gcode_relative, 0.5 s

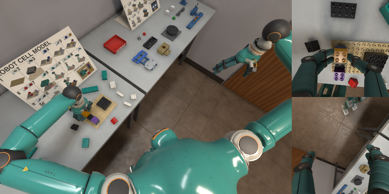R 333 -383 344, 1 0 -100, 40 92 0, 126, tips 0 -75 146, 12 74 147, -12 74 147. L 440 323 52, 0 1 -100, 63 -78 -1, 30, tips 0 24 145, 12 -23 146, -12 -23 146. Base. Camera 96 189 875, 38 -24 -89, -32 -94 12

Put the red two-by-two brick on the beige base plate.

T2 G91 G1 X10.7 Y51.6 Z48.3 A0.0 B-0.5 C14.7 S58.9
T2 M100 (thumb) 0.0 13.8 1.3
T2 M100 (index) 0.0 -13.8 0.1
T2 M100 (middle) 0.0 -13.7 0.1
